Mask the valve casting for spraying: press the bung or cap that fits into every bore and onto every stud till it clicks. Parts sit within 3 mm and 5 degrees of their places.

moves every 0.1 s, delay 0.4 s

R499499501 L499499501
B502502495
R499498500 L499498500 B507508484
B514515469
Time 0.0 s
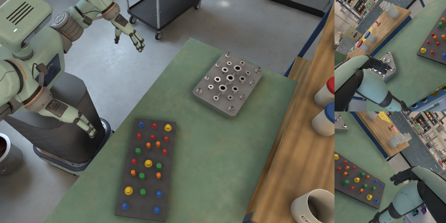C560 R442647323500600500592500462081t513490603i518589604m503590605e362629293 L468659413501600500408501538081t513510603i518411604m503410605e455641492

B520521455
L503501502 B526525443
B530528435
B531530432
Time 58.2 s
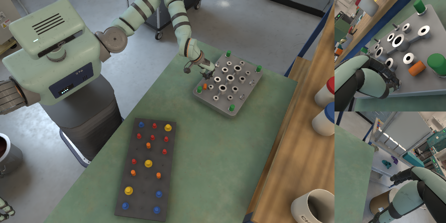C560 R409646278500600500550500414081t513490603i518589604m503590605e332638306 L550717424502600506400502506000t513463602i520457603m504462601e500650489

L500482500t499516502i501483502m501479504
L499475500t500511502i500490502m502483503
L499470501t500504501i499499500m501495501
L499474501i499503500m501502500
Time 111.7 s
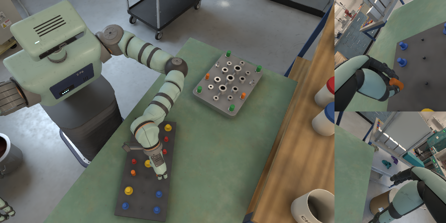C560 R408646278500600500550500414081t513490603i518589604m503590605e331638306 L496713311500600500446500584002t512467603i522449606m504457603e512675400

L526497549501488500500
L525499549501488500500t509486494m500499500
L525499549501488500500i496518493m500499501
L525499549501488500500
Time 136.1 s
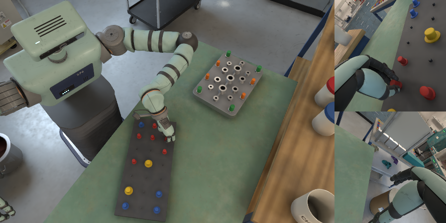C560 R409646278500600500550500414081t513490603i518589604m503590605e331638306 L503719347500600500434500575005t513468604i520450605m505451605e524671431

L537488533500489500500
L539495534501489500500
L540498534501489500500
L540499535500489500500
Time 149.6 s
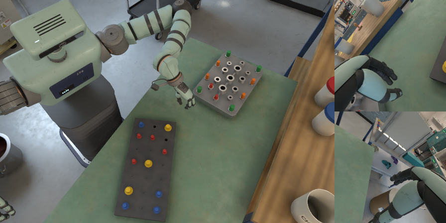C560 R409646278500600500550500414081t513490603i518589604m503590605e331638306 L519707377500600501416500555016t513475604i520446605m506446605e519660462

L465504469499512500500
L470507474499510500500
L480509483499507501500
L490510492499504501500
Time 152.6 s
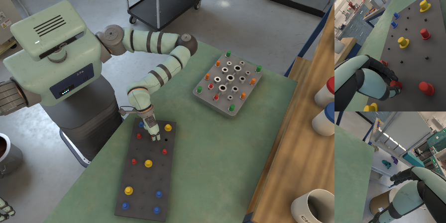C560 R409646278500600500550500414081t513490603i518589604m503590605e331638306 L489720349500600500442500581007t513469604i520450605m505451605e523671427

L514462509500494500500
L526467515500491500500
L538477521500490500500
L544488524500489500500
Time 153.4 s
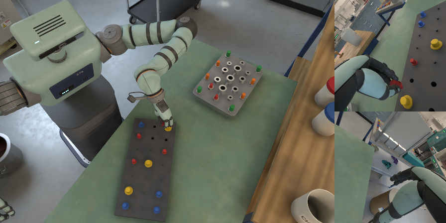C560 R408646278500600500550500414081t513490603i518589604m503590605e331638306 L503702357499600499431500572005t513468604i520450605m505451605e523661438

L546498525500490500500
L546499526500490499500
L545499526500489499500
L545498525500489499500
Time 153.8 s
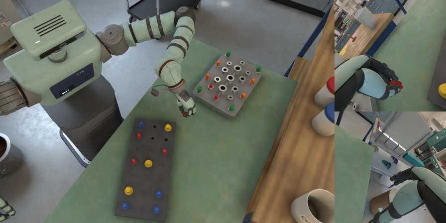C560 R409646278500600500550500414081t513490603i518589604m503590605e331638306 L521702367500600500421500561005t513468604i520450605m505451605e521661454

L546498525500489499500
L545499525500489499500
L544499525500489499500
L541501523500490499500
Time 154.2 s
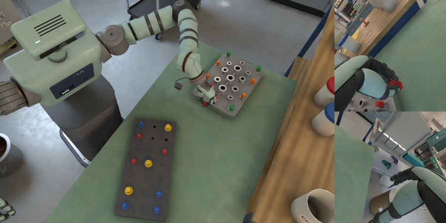C560 R409646278500600500550500414081t513490603i518589604m503590605e331638306 L545702379499600500411500546005t513468604i520450605m505451605e519660465

L536504520500492499500
L524507514501494499500
L512508507
L504505502500499499500
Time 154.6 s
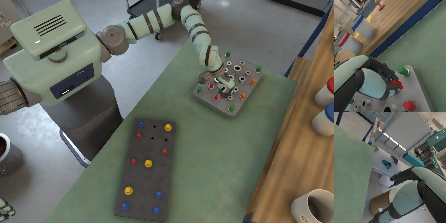C560 R409646278500600500550500414081t513490603i518589604m503590605e331638306 L565702390500600500405500530005t513468604i520450605m505451605e517661469

hold
hold
hold
hold
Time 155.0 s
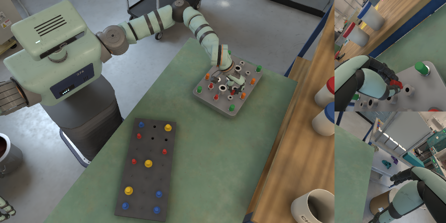C560 R409646278500600500550500414081t513490603i518589604m503590605e331638306 L574706395500600500403500523005t513468604i520450605m505451605e518662468

hold
L498498500
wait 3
L498503501
L497508501500500499500
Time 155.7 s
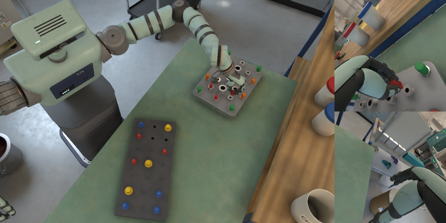C560 R409646278500600500550500414081t513490603i518589604m503590605e331638306 L574706395500600500403500523005t513468604i520450605m505451605e518662468

L498509501
L499508501499500499500
L499507501
L499506500
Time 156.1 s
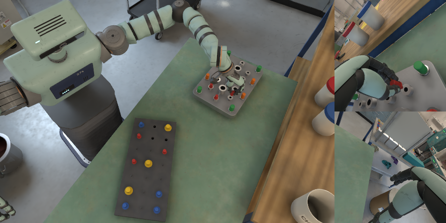C560 R409646278500600500550500414081t513490603i518589604m503590605e331638306 L574708395501600500403501523005t513468604i520450605m505451605e518663469

L499507500
L499509500
L499510500
L499511500t501490496i498508497m500506496
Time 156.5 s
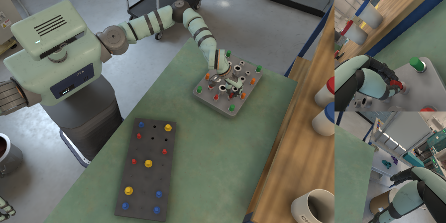C560 R409646279500600500550500414081t513490603i518589604m503590605e331638306 L574712395502600499403502523005t513468604i520450605m505451605e518663469

L499511500
L500508500
L499507500
hold
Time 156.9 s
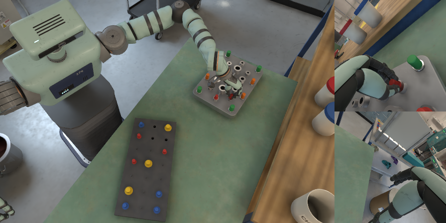C560 R408646279500600500550500414081t513490603i518589604m503590605e331638306 L574714395503600499403503523004t513468604i520450605m505451605e518664469

Lt502489497i499506498m500505499
hold
Lt501492498i499505499m500504500
L499503500t500497499i499502500m500501500
L499500500t500501500i500499500m500499500
L499498500
L499495500t500502500i500498500m500497500
L498488500t500502500i500497500m500497500
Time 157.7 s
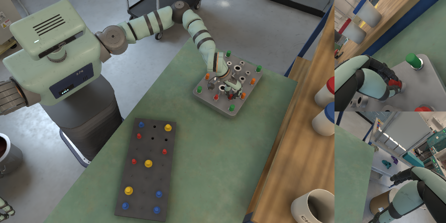C560 R408646278500600500550500414081t513490603i518589604m503590605e332638306 L574715395503600499403503523005t512469604i520451605m505452603e518665469

L496480498t500503499i500497500m500496500e499492497
L483479488500503500500e501494494
L470482476501507500500t500501500i500501500m500500501e503497490
L463490469501510500500t501501500i500501500e505501487
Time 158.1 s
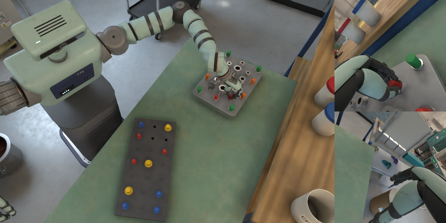C560 R409646278500600500550500414081t513490603i518589604m503590605e331638306 L574715395502600500403502523009t512471604i520449605m505450603e518664469

L459496466500511501500t501501501i500500501m500500501
L457500466500511501500m500499501
L457500466500511501500i500499500
L458500466500512501500t500501500
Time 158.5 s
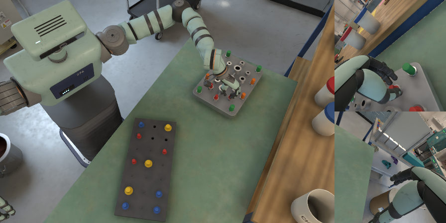C560 R409646279500600500550500414081t513490603i518589604m503590605e331638306 L569708391502600500404502526014t512473604i520447605m505447603e518662467

L458499465500512501500
L458499465500511501500
L458500466500511500500
L458500466500511500500e502501464
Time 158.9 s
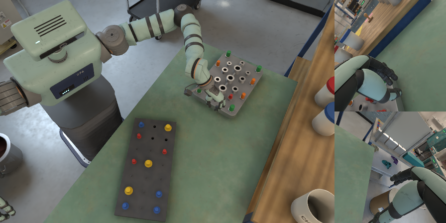C560 R409646278500600500550500414081t513490603i518589604m503590605e331638306 L549707374502600500410501544015t513475604i520447606m505447605e521663460

L457500466499512501500
L457500466499512501500
L458501466500511501500
L462503469500510501500
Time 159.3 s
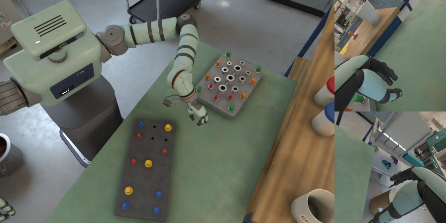C560 R409646278500600500550500414081t513490603i518589604m503590605e331638306 L533707360501600500418501557016t513475604i520446605m505447605e523665447

L467506473499509501500
L477509483499507500500
L488511492499504500500
L496506498
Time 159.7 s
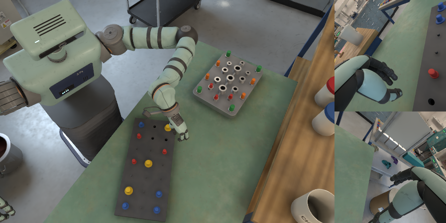C560 R409646278500600500550500414081t513490603i518589604m503590605e331638306 L512708342501600500431500572016t513475604i520446605m505447605e523666430

L499501501
L500499501500500500500
hold
L499500501
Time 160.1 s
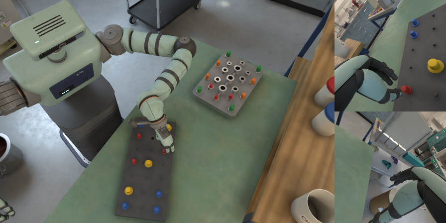C560 R408646278500600500550500414081t513490603i518589604m503590605e331638306 L502712334500600500439500579016t513475604i520446605m505447605e521669420

L499505502
L500510502
L500512502
L500511502t500497500i500502500m500502500
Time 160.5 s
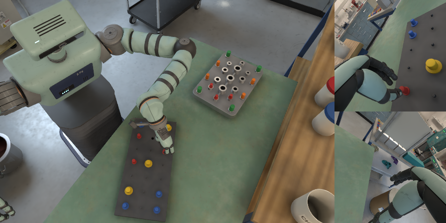C560 R408646278500600500550500414081t513490603i518589604m503590605e331638306 L501713333500600500439500579016t513475604i520446605m505447605e521669419

L500508502t500495500i500505500m500505500
L500505501
Lt500496500i500505500m500505500
L499500501i500505500m500505500
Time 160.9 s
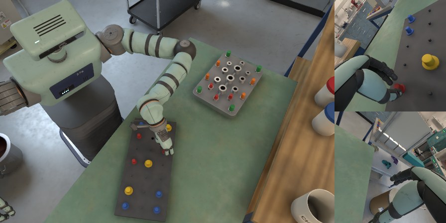C560 R409646278500600500550500414081t513490603i518589604m503590605e331638306 L501718334500600500439500579016t513475604i520446605m505447605e521672419

Lt500499500i500501500m500501500
Lt501494498i499502499m500502499
Lt501488496i499503498m500504497
Lt501486495i498505498m500505497
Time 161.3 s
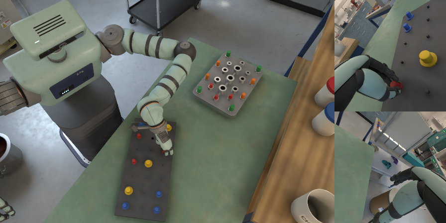C560 R408646278500600500550500414081t513490603i518589604m503590605e331638306 L501720334500600500439500579008t513472605i520451606m505451605e521674420

Li499506498
L500499501i499507498m499507497
L501499502
L501500502
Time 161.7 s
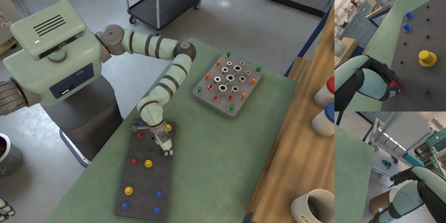C560 R408646278500600500550500414081t513490603i518589604m503590605e331638306 L501720334500600500439500579006t513470604i520452605m505452605e521674419

hold
hold
L500490501
L501479502
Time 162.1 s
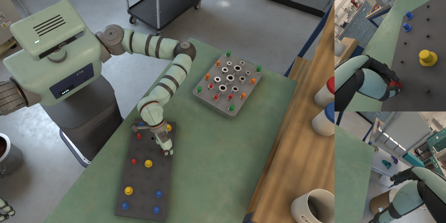C560 R408646278500600500550500414081t513490603i518589604m503590605e331638306 L501720334500600500439500579005t513470604i521453605m505452605e521674420

L505467508500496500500
L510461517500493500500
L519467529500491500500
L526479538500489500500
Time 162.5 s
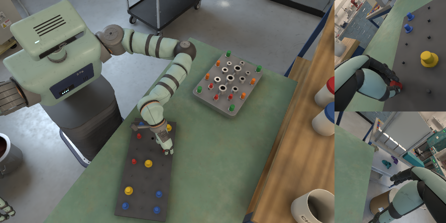C560 R409646278500600500550500414081t513490603i518589604m503590605e331638306 L502718334500600500439500579004t513470604i521453605m505453605e521673420

L530489543500488500500
L532496545501489500500
L532499545501489500500
L531499545501488500500
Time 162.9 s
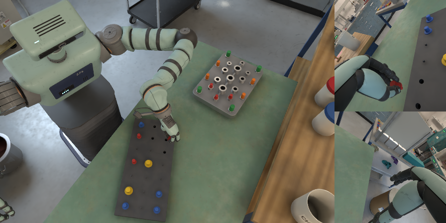C560 R408646278500600500550500414081t513490603i518589604m503590605e331638306 L508704343500600499430500572004t513469604i521453605m505453605e522664427

L531498545501488500500
L532499545501488500500
L532499546501489500500
L531499545500489500500
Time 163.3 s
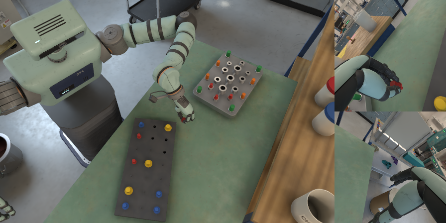C560 R409646278500600500550500414081t513490603i518589604m503590605e331638306 L522703362500600499419500558004t513469604i521453605m505453605e522661447

L531499544500488500500
L531498544501488500500
L530498544501489499500
L530498545500489499500
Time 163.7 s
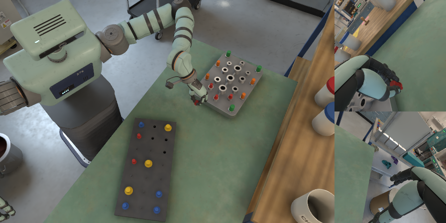C560 R409646278500600500550500414081t513490603i518589604m503590605e331638306 L534703380500600500411500545004t513469604i521453605m505453605e518659466

L531498545500489500500
L531498544501488500500
L530499544501488499500
L530499544500489499500e491500510
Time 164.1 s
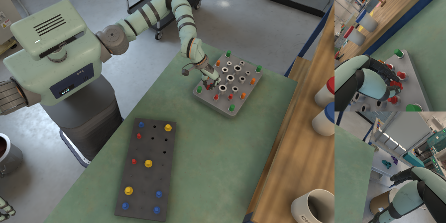C560 R409646278500600500550500414081t513490603i518589604m503590605e331638306 L548703399500600500404500529004t513469604i521452605m505453605e510656480

L530498544500489500500
L530499544500489500500i498507497m500505498
L528501541501489499500
L524503535501491499500
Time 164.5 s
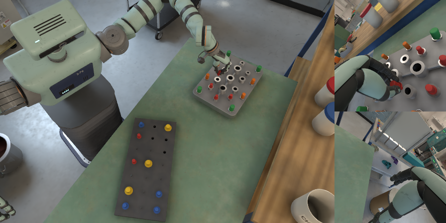C560 R409646278500600500550500414081t513490603i518589604m503590605e331638306 L564703422500600500400500509004t513469604i521452605m505453605e503653488

L516507525501494499500
L508509513500496499500
L503505505
hold
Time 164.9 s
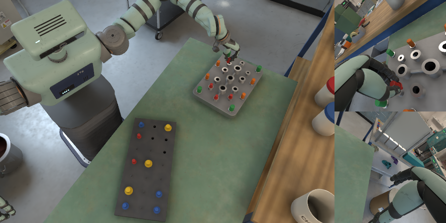C560 R409646279500600500550500414081t513490603i518589604m503590605e331638306 L577703440499600500400499493004t513469604i520453605m505452605e500653491

hold
hold
hold
hold
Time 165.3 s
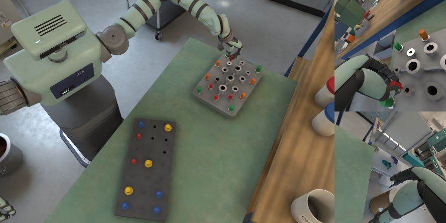C560 R409646279500600500550500414081t513490603i518589604m503590605e331638306 L580707446500600500401500488004t513469604i520453605m505452605e500653491

hold
L498497499
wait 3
L499503501
L498508500501500499500
